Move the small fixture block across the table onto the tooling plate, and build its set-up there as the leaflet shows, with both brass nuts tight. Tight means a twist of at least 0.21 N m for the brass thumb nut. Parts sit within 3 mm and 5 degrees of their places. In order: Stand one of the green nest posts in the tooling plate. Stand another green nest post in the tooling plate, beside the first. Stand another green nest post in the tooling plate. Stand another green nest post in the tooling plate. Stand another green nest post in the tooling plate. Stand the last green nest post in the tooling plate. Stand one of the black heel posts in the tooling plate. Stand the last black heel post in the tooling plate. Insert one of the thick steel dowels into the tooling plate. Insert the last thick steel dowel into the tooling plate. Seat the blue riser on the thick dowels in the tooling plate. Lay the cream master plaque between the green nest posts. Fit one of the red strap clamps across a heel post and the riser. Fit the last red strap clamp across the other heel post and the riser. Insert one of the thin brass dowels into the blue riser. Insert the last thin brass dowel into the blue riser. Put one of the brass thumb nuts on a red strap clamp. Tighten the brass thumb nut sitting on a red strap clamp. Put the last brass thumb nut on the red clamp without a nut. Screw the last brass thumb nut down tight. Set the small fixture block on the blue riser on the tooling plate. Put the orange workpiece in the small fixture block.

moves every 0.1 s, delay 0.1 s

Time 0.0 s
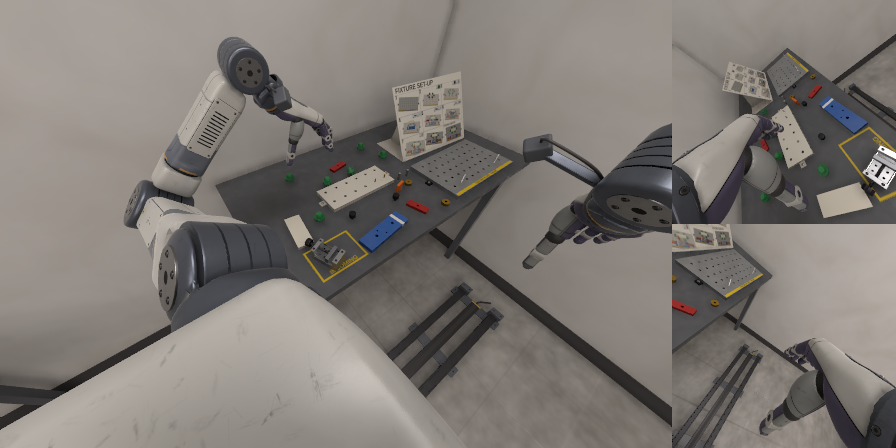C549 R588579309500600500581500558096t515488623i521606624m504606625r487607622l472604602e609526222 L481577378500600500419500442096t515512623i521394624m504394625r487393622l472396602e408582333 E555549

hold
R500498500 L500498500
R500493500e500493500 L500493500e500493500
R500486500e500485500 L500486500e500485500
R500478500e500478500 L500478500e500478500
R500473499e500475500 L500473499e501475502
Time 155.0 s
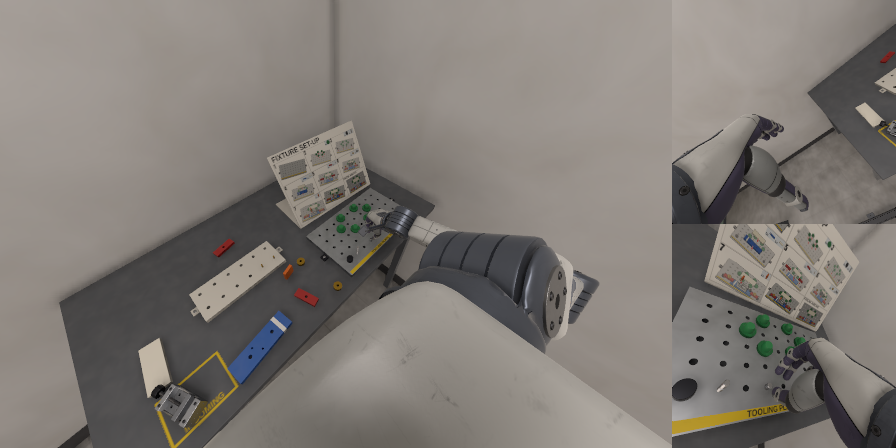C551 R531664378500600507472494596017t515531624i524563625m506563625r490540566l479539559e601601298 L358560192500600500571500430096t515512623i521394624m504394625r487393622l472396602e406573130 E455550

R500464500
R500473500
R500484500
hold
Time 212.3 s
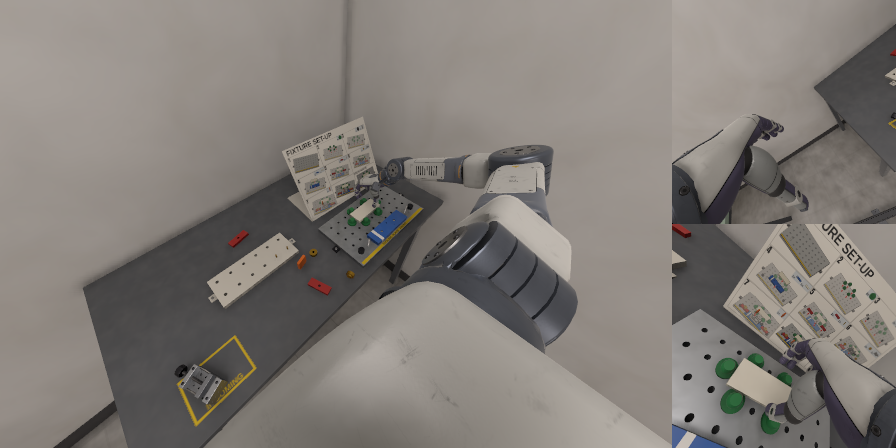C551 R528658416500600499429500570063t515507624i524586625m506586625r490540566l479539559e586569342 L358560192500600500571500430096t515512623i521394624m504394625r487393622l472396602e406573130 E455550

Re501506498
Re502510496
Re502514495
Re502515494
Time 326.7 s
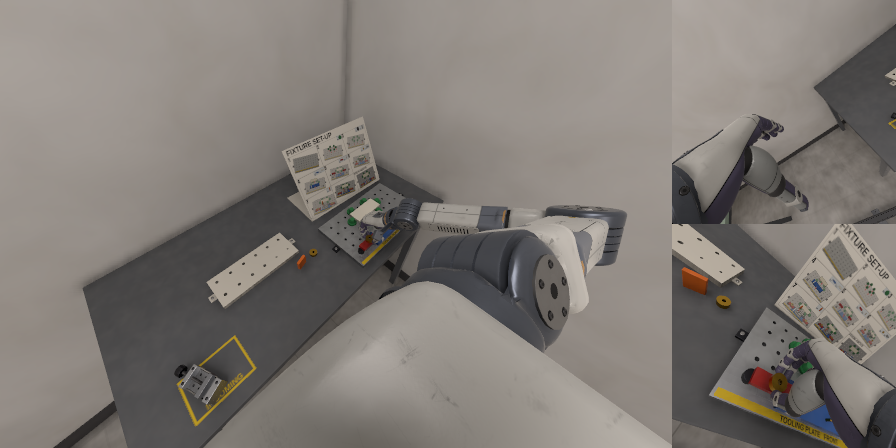C551 R528664373501600500435501576022t515526624i524564626m506562625r491540561l479540555e606580314 L358560192500600500571500430096t515512623i521394624m504394625r487393622l472396602e406573130 E455550

R499501500500532500500r500501497l500500498
R499501500500549500500t501511497i499495498l500501498
R499501500500557500500t502513497i499494498m500496499r500501498
R499501501500562500500t503515496m500495498r499501498l500501499e446574474
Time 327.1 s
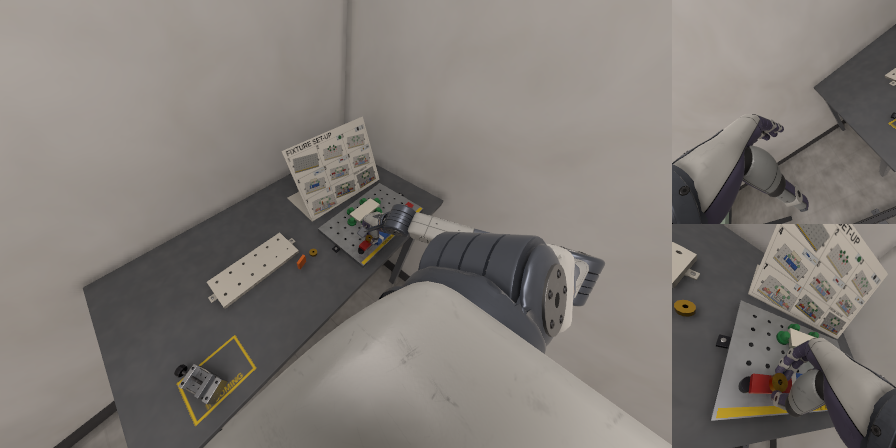C551 R528664374500600499474501596022t514526624i524564625m506562625r490541558l479541552e602596303 L358560192500600500571500430096t515512623i521394624m504394625r487393622l472396602e406572130 E455550

R498500501501562499500i499494498l500501499
R498500501501563499500r500501499l500501499
R498500501500563499500t504515496r500502499e426544506
R497500501500554500500t503509498i499497499m500497499r500501500
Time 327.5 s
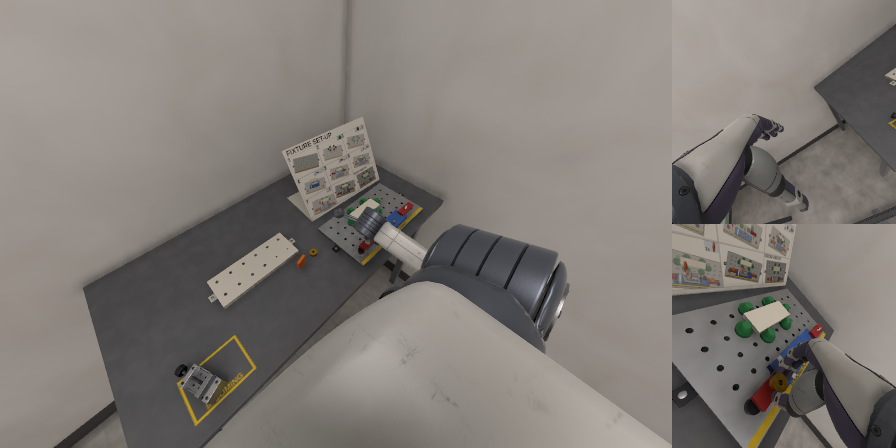C551 R528664373500600500553500585021t513526624i524563625m507562625r490542556l478542551e580622296 L358560192500600500571500430096t515512623i521394624m504394625r487393622l472396602e406572130 E455550

R497499502500531499500t501502500i500499500m500499500r500499500
Rt501498500i500502500m500501500
R499499502500498500500t502496500i500503500m500502499
R499499501500488500500t501496500i500504500m500503499
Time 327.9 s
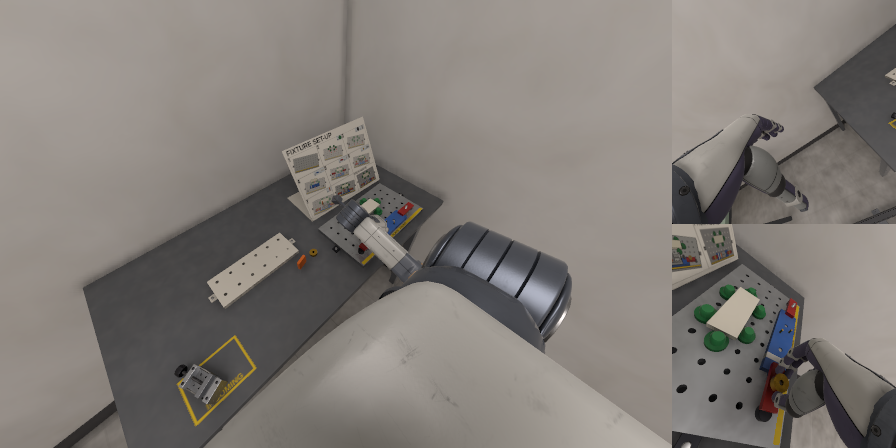C551 R528664373500600500581500559025t513524624i524565625m506565625r490541556l478542551e563630298 L358560192500600500571500429096t515512623i521394624m504394625r487393622l472396602e406573130 E455550

R500500500500468500500
R501500500500451500500t500499500i500502500e560471494
R502500499500441500500
R502500499500440500500i500502500m500502500r500499502l500498502
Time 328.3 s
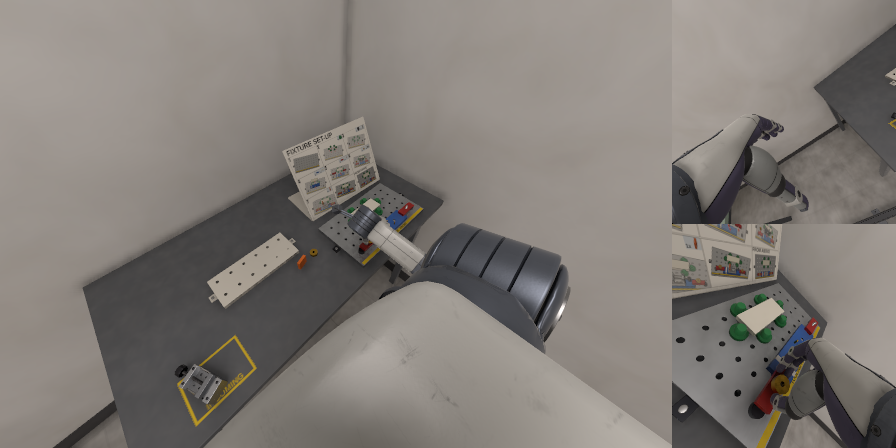C551 R528664374500600500546500589031t513522624i524568625m506568624r490541556l478542551e576624296 L358560192500600500571500430096t515512623i521394624m504394625r487393622l472396602e406572130 E455550

R500500499500439500500t501501500m500503501r500499504l500499503e562438512
R500500500500440501500t502505500i500496500m500497501r500499510l501498508
R499500500499442501500r500500508
R500500501499448501500t501505500m500495500
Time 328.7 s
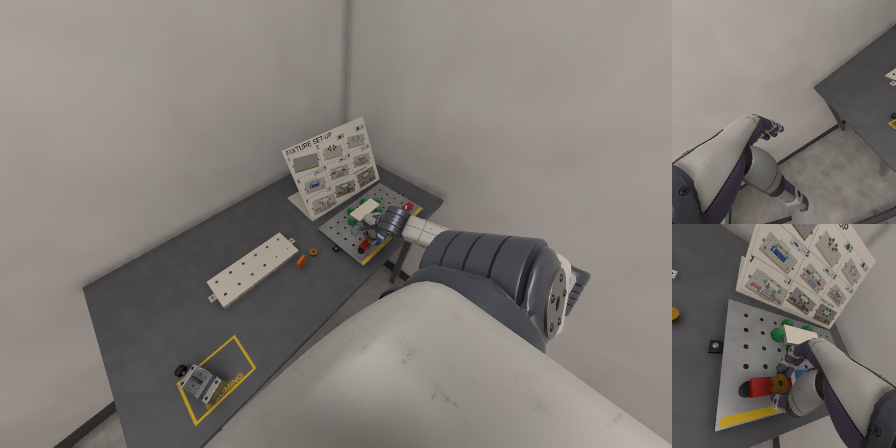C551 R528664373501600500468501595028t515524624i524567625m507568625r490540563l479540557e599602301 L358560192500600500571500430096t515512623i521394624m504394625r487393622l472396602e406572130 E455550

R500499501500467501500t500499500i500495500m500495500
Rm500495500
Ri500495500m500494500
Rt499503500i500499500m500499500
